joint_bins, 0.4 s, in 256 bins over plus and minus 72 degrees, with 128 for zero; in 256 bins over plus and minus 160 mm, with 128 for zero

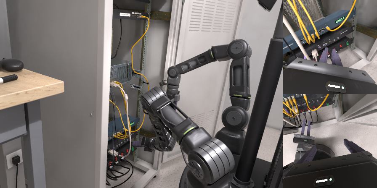R joints 4 6 -4 116 -23 57 5, 427 -300 581, 0 0 -100, 0 -100 0, 110. L joints -26 76 13 104 32 -65 111, 554 -170 399, 85 -22 -47, -46 -75 -48, 17. Torso joints 168. Camera -50 819 1111, 49 -81 -33, -84 -54 8

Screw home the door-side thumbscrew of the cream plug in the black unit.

128 128 128 128 128 128 128 255 125 137 124 120 129 119 126 39 128
